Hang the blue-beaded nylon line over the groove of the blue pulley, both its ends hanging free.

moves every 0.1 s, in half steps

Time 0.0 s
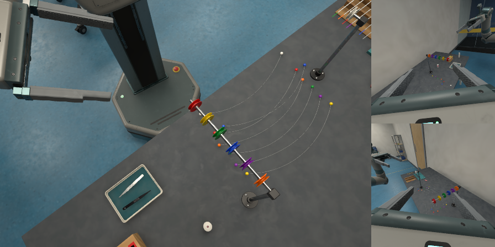C570 R463596317591541509502516401128e352635295 L554602406479530407402501522128e574664488

R498498502500500500460 L498498502
R503500506500500500460
R512504510500502502460
R531514522499506504460
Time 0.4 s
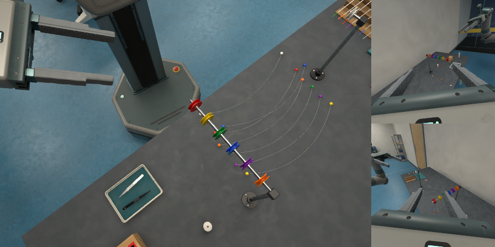C570 R464596318591541509502516401071e352635295 L554602406479530407402501522128e574664488

R554526536499508506460
R577540550498512509500
R595552559498514513500
R603562566498516513500
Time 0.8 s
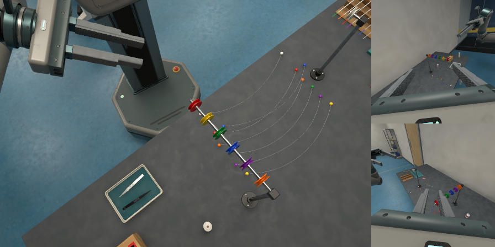C570 R475602324589545503495515401031e365632291 L554602406479530407402501522128e574664488

R605570567499516515500
R601578566498516513500
R595586561499516515500
R589594558498516513500
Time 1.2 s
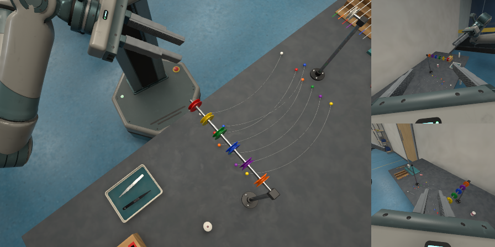C570 R494616336584553494484514402031e390632289 L554602406479530407402500522128e574664488

R584600553498516513500
R577610550498516513500
R572616543497516515500
R564624536499514515500
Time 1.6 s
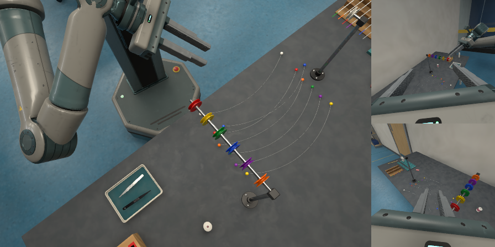C570 R508635343579559486475511404031e411639294 L554602406479530407402500522128e574664488

R559630529498514513500
R549636521498514513500
R542640514498516513500e528580548
R534642506498514513500e510576543
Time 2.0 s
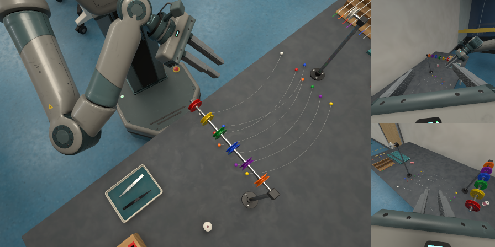C570 R517657347573565479466508406031e420652302 L554602406479530407402500522128e574664488

R528644499498514513500e497574539
R522646489498514513500e485572538
R517646480498514511500e476568535
R511644471498514511500
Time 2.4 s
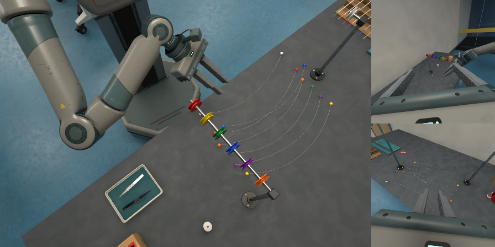C570 R521681345567570473458505409031e419664308 L554602406479530407402500522128e574664488

R505644464498512511500
R504636456498512511500
R501628453500510510500e468532514
R501608451500510508500e475508499 L496498501
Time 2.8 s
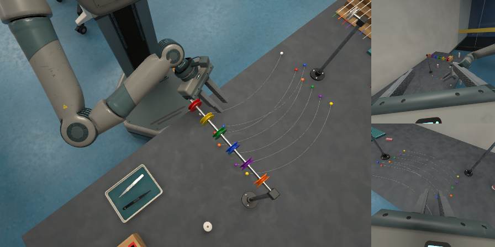C570 R522703338560573468452502412031e414673313 L554602406479530407402500522128e574664488

R499588455e485486485
R499564465499504504500e493482483
R497542474e495484487
R497524484500502502500e498490492
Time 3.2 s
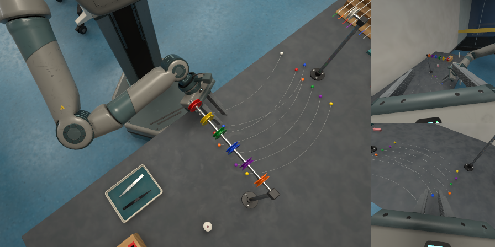C570 R522714332557575466450500414031e412671311 L554602406479530407402500522128e574664488

hold
hold
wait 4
R496496503
hold
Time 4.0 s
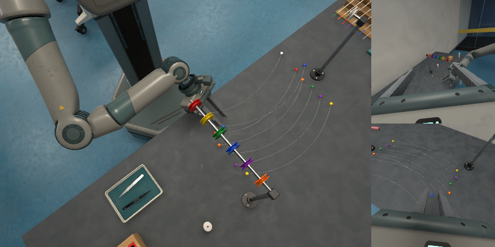C570 R522715331557575466449500414031e411670310 L554602406479530407402500522128e574664488

R496496503
hold
hold
R504508497500500500490e506494497
R509520494e511488494
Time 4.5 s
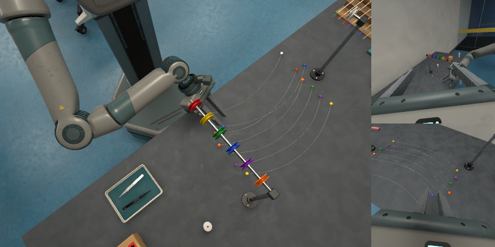C570 R522715331557575466449500414020e411670310 L554602406479530407402500522128e574664488

R515536491e520472486
R517548491500500498500e528456478
R513552491e533444473
R507548493e538440474
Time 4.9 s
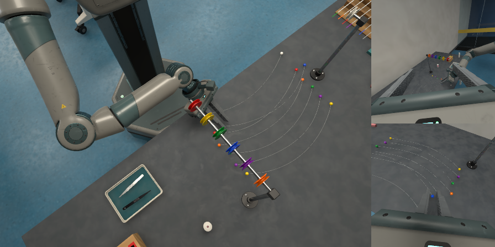C570 R525722330557574466449500414021e415665307 L554602406479530407402500522128e574664488

R502536498e533448479
R498524498e526460487
Re517476493
hold
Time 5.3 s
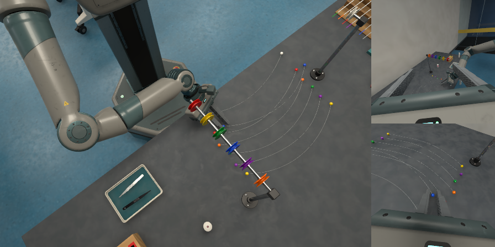C570 R526728329558574466449500414021e419658304 L554602406479530407402500522128e574664488

hold
R498498502500500500488
hold
hold
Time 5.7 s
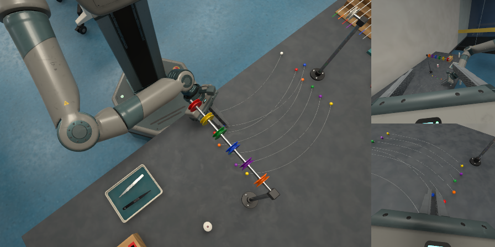C570 R526728329558574466449500414011e420657304 L554602406479530407402500522128e574664488

hold
R498498500500500500497
hold
hold
R496488501
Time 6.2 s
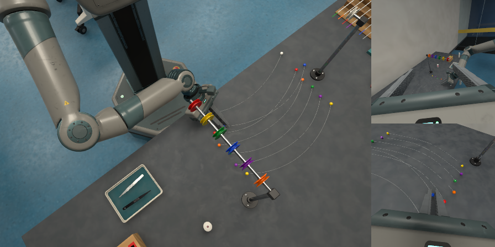C570 R526728329557574466449500414011e420657304 L554602406479530407402500522128e574664488

R494472501
R488446502
R484424503e500456478
R475404507e499444472
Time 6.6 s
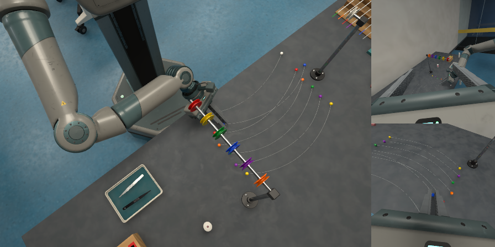C570 R525721330558574466449500414011e419654302 L554602406479530407402500522128e574664488

R467394510500500502500e496438470
R460390514e492438471
R456388515e491440473
R454390515e491436473
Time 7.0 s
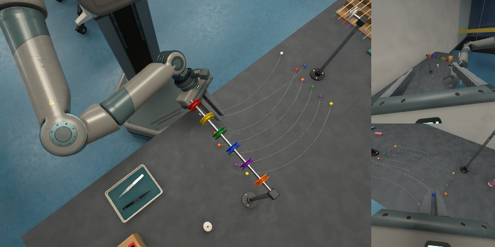C570 R519704331557575466449500414011e418644298 L554602406479530407402500522128e574664488

R456388515e493434475
R460388514500500500500e495430476
R464386513e498428478
R471384510500498500500e500422482
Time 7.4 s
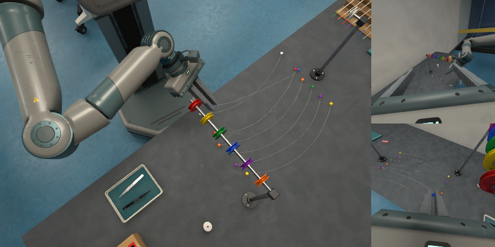C570 R513686334557575466449500414011e417633294 L554602406479530407402500522128e574664488

R481382508500496500500e503420485
R493382507500494500500e506414487
R506382509500492500500e513412493
R518384511500490500500e513412493
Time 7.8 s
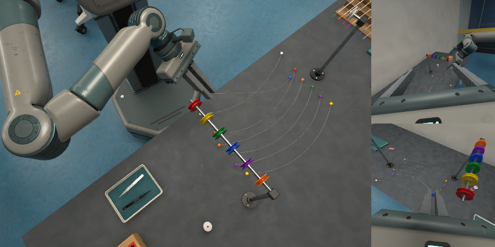C570 R511669335558575468451500413011e417619291 L554602406479530407402500522128e574664488

R529386515500488500500e520414500
R540392517500488498500e523420504
R551396521500488498500
R569406531500486498500
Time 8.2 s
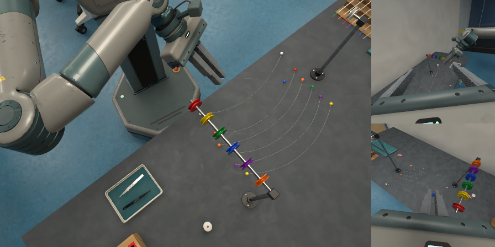C570 R517649337561574472458500409011e421605292 L554602406479530407402500522128e574664488

R586416542500486498500
R601422547500486498500
R602424543500486498500
R582426525500486498500
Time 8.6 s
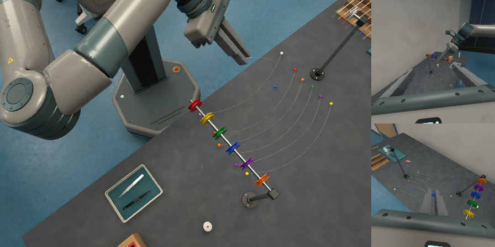C570 R531637343562574476464500407011e434597298 L554602406479530407402500522128e574664488

R558426503500486498500
R533426483500486498500
R521426473500486498500e483466497
R510428466500486498500e474470493
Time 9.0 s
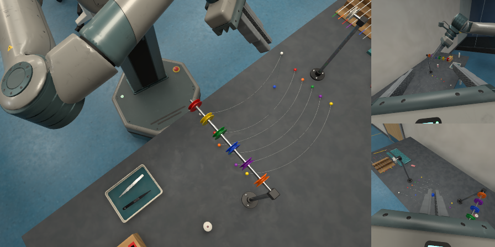C570 R541624343564574482472500404011e436591299 L554602406479530407402501522128e574664488

R498434460499486496500e463476487
R477442445499486496500
R458452429499486496500
R435464409500486498500
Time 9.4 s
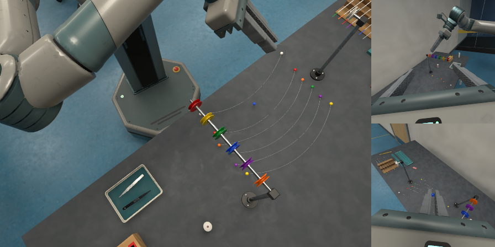C570 R541615336566573486479500402011e427588296 L554602406479530407402500522128e574664488

R422474395502486498500
R416486386502488500500
R416492384500488500500
R424496384500488500500
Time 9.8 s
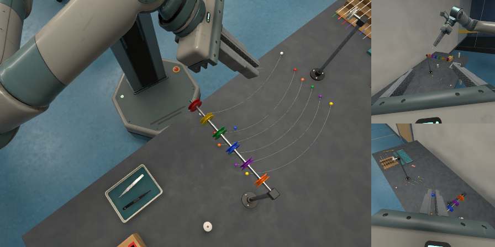C570 R527612317568573492488501401011e409592289 L554602406479530407402501522128e574664488

R434498391500488498500
R448498400500488498500
R458500410498490500500
R471498424498492500500
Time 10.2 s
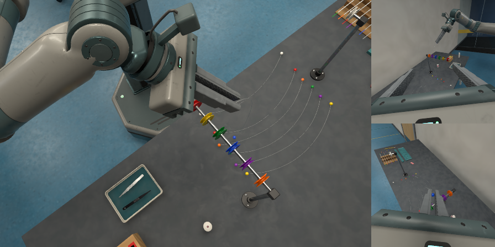C570 R518611300569572497495500400011e395597287 L554602406479530407402500522128e574664488

R481498436500494500500
R486498448500494500500
R489498455
R488498462498496500500
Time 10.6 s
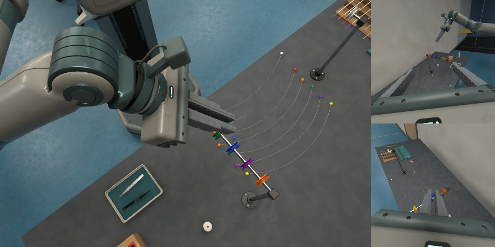C570 R516611290569573499498500400011e392599286 L554602406479530407402500522128e574664488

R489498465
R490498471500498498500
R491498477
R495498483
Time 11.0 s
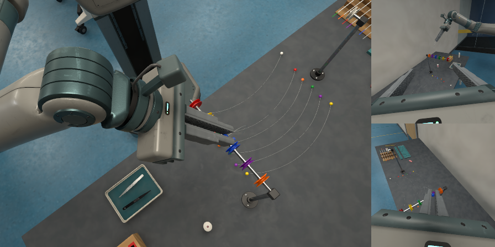C570 R514611285569572500500500400011e391600286 L554602406479530407402500522128e574664488

R498498488
hold
R500498498
hold
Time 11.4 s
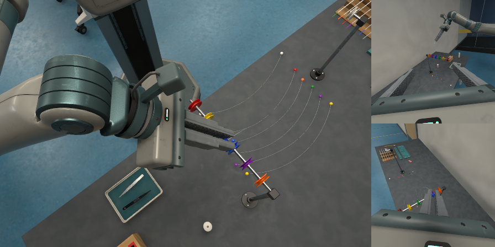C570 R515611283569572500500500400011e392600286 L554602406479530407402500522128e574664488

hold
hold
hold
hold
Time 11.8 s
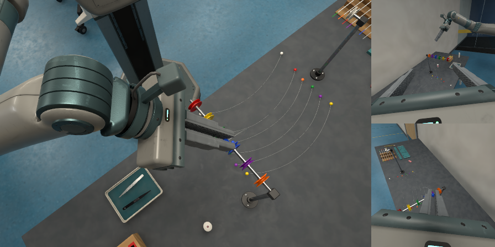C570 R515611283569572500500500400011e392600286 L554602406479530407402500522128e574664488

hold
hold
hold
hold
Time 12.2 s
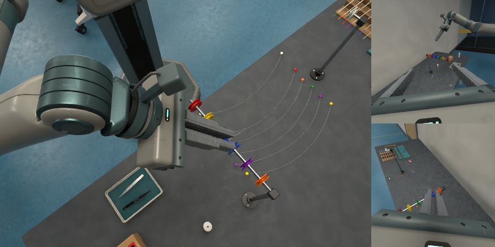C570 R515611283569572500500500400011e392600286 L554602406479530407402500522128e574664488

hold
hold
hold
hold
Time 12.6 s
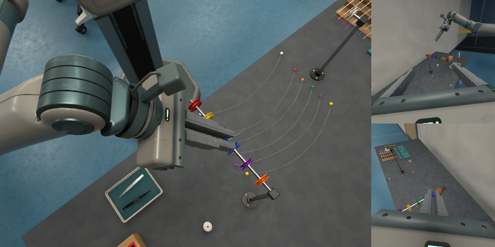C570 R515611283569572500500500400011e392600286 L554602406479530407402500522128e574664488

hold
hold
hold
hold
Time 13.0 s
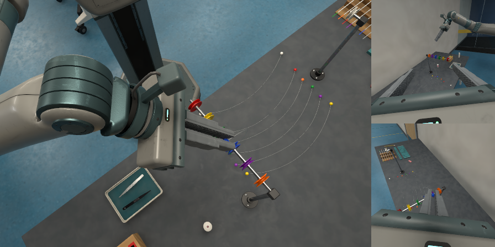C570 R515611283569572500500500400011e392600286 L554602406479530407402500522128e574664488

hold
hold
hold
hold
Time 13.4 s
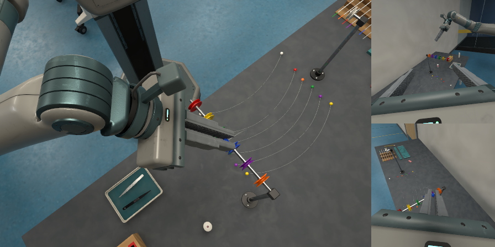C570 R515611283569572500500500400011e392600286 L554602406479530407402500522128e574664488

hold
hold
hold
hold
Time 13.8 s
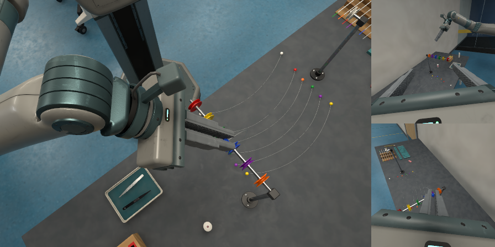C570 R515611283569572500500500400011e392600286 L554602406479530407402500522128e574664488

hold
hold
hold
hold
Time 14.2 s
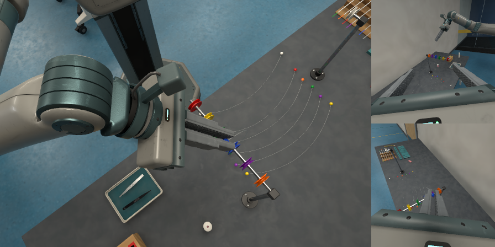C570 R515611283569572500500500400011e392600286 L554602406479530407402500522128e574664488

hold
hold
hold
hold
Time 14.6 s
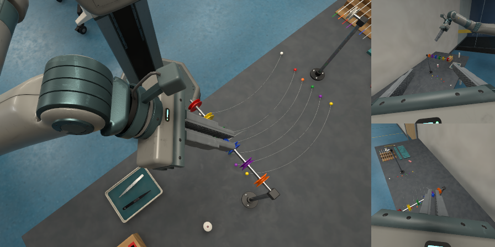C570 R515611283569572500500500400011e392600286 L554602406479530407402500522128e574664488

hold
hold
hold
hold
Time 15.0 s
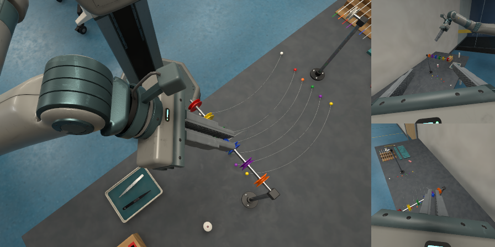C570 R515611283569572500500500400011e392600286 L554602406479530407402500522128e574664488

hold
hold
hold
hold
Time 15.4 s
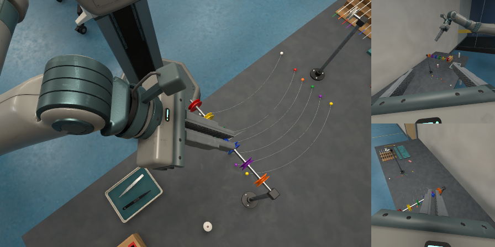C570 R515611283569572500500500400011e392600286 L554602406479530407402500522128e574664488

hold
hold
hold
hold
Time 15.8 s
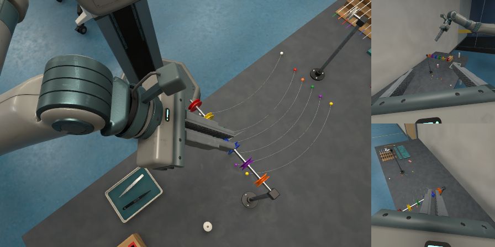C570 R515611283569572500500500400011e392600286 L554602406479530407402500522128e574664488

hold
hold
hold
hold
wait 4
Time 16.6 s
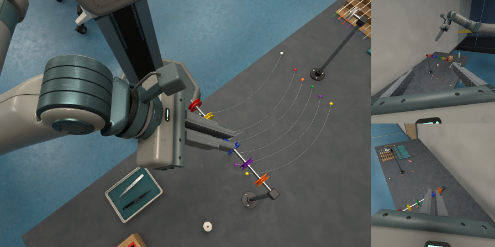C570 R515611283569572500500500400011e392600286 L554602406479530407402500522128e574664488

hold
hold
hold
hold
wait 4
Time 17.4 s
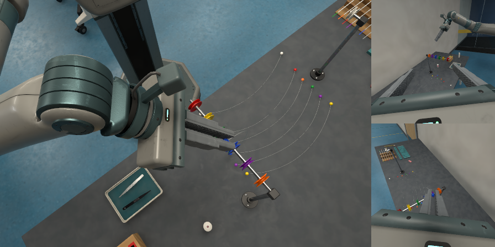C570 R515611283569572500500500400011e392600286 L554602406479530407402500522128e574664488

hold
hold
hold
hold
hold
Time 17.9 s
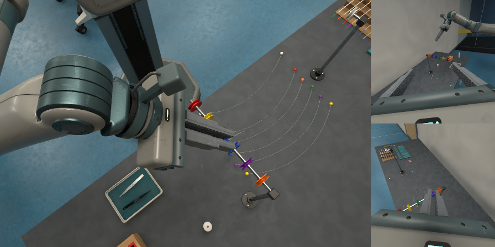C570 R515611283569572500500500400011e392600286 L554602406479530407402500522128e574664488

hold
hold
hold
hold
hold
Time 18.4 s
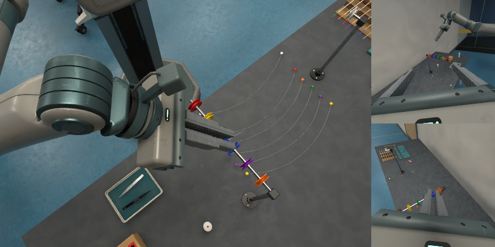C570 R515611283569572500500500400011e392600286 L554602406479530407402500522128e574664488

hold
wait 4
R494498499
R491498498
R491498496
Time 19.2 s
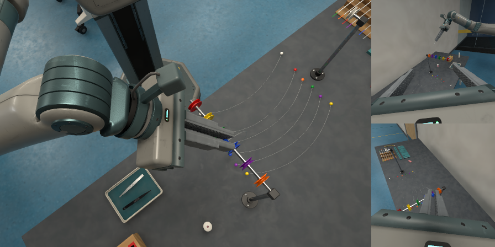C570 R514611283569572500500500400011e391600286 L554602406479530407402500522128e574664488

R489498496
R487498494
R484498493
R484498491
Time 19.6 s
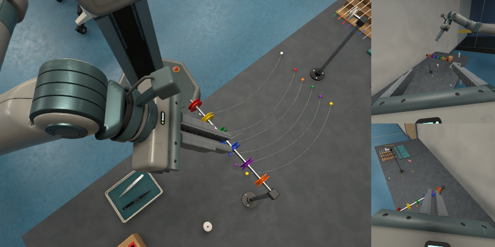C570 R513611282569572500500500400011e390600286 L554602406479530407402500522128e574664488

R482498489
R479498488
R477498486
R477498484
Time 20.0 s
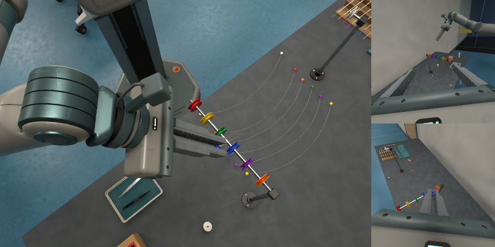C570 R510611280569572500500500400011e388601286 L554602406479530407402500522128e574664488

R472504481
R464512474
R448532463502500500500
R435552452504502497500
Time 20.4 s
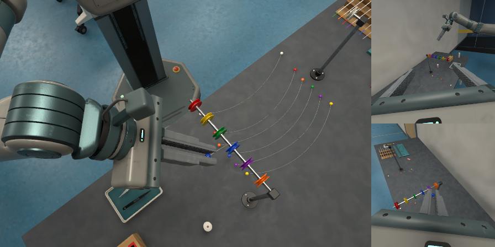C570 R507613276569572500500500400011e383603286 L554602406479530407402500522128e574664488

R428574447
R431588448505504495500e424562509
R439598457505504495500e429564510 Le500500500
R448606463507504493500e437564512
